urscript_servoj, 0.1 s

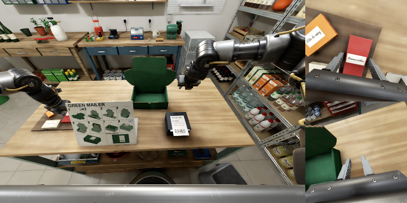R joints 110 26 -115 105 -64 -16 -13, 625 -195 995, 50 -1 -87, 0 -100 1, 30. L joints 106 64 -124 96 -65 2 -57, 493 515 887, 11 1 -99, 4 -100 0, 74. Torso joints 726. Base. Head 0 49. Camera 128 0 1419, 66 0 -75, 0 -100 0
servoj([1.9183, 0.4541, -1.9998, 1.8257, -1.1203, -0.2756, -0.2281]) # right
rq_move(184) # right
servoj([1.8542, 1.1221, -2.1638, 1.6759, -1.1363, 0.0268, -0.9942]) # left
rq_move(83) # left
set_torso([0.726])
set_base([0.000, 0.000, 0.0000])
set_head([-0.0003, 0.8484])

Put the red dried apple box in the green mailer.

servoj([1.9168, 0.4553, -2.0006, 1.8267, -1.1190, -0.2776, -0.2284]) # right
servoj([1.8364, 1.1274, -2.1408, 1.6773, -1.1437, 0.0185, -0.9969]) # left
set_head([-0.0008, 0.8470])
